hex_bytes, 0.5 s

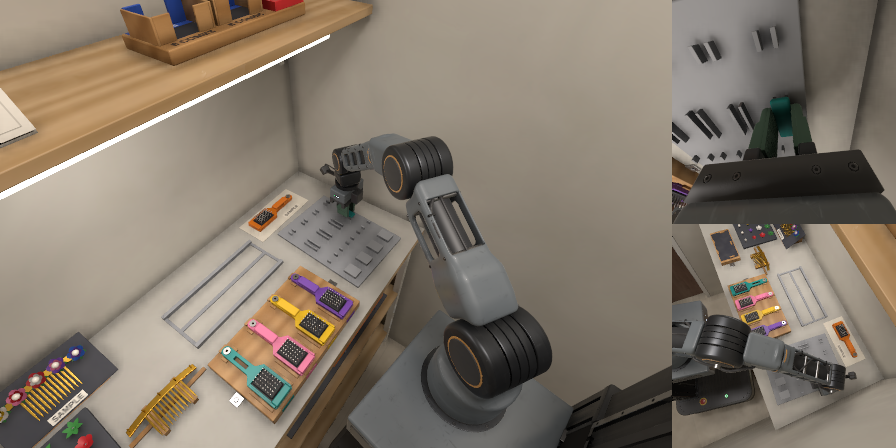R 35 725 740, 0 100 1, 62 -1 79, 20. Base. Camera 759, 0 73 68, 100 -1 0

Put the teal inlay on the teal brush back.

7C16C7573800800800FFF800800800
